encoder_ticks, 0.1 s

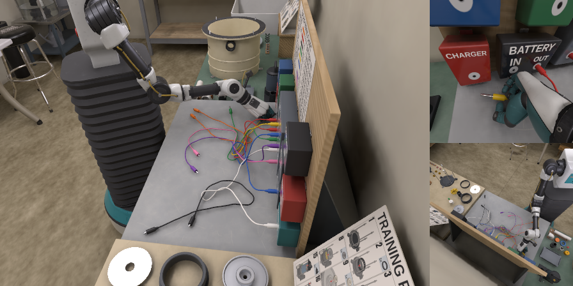R joints 20 6 68 -19 -44 81, 601 -320 787, 46 26 -85, 49 -87 0, 14, tips 17 27 106, 17 67 107, 6 44 74, -10 40 67, -21 39 59. Torso joints 379. Base. Camera 49 -1338 1583, 22 74 -64, 95 -32 -5
2273,2113,2817,1827,1548,2964,14,17,27,106,17,67,107,6,44,74,-10,40,67,-21,39,59,379,0,0,2048

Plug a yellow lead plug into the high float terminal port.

2271,2114,2812,1832,1556,2965,13,17,28,106,17,65,107,6,44,74,-10,40,67,-21,39,60,379,0,0,2048
